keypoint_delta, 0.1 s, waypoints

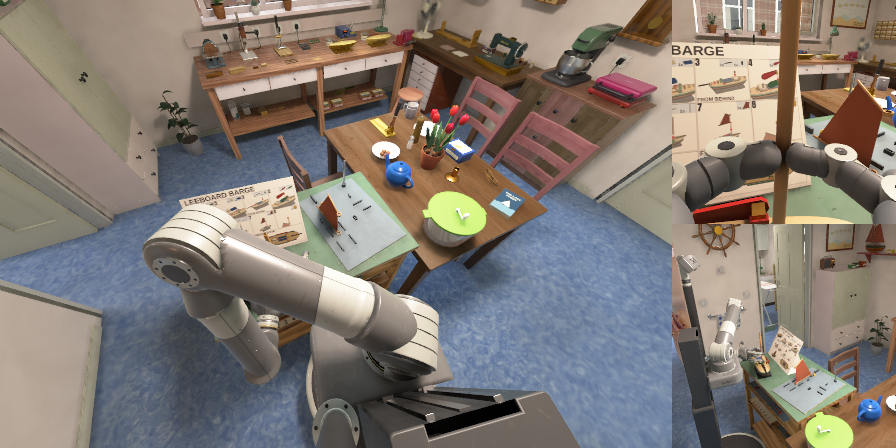R -191 666 323, 0 0 100, 100 0 0, 3, tips 0 -14 158, 30 95 176, 0 12 161, -30 95 176. Camera 869, 0 82 58, 100 0 0

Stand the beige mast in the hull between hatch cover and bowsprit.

R500504499504500501495500501t500515490i500501500m500476483r500500500
